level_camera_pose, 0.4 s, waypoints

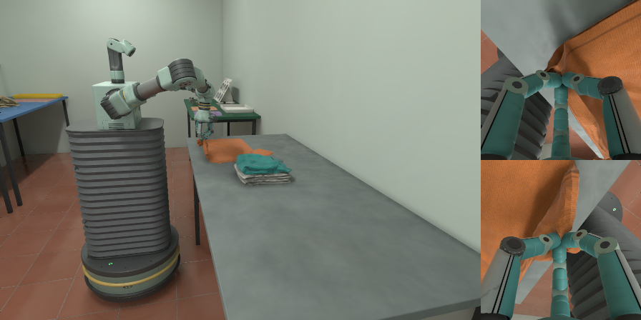R -186 370 1411, -8 100 -2, -97 -8 -24, 0, tips 0 -9 143, 7 4 143, -7 2 143. L -234 420 1703, -14 99 -3, 96 14 23, 1, tips 0 10 144, 6 -3 143, -8 -4 143. Base. Camera 473, 1 32 95, 100 -2 0
R454592603492600498403492476000t500500500i500500500m500500500 L442605676486599497596514523001t500500500i500500500m500500500 B500500500

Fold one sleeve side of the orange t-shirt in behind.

R464591606488599497404488477014t500517489i476487481m523489482 L446605677481598495595519523013t500481488i478512483m523513483
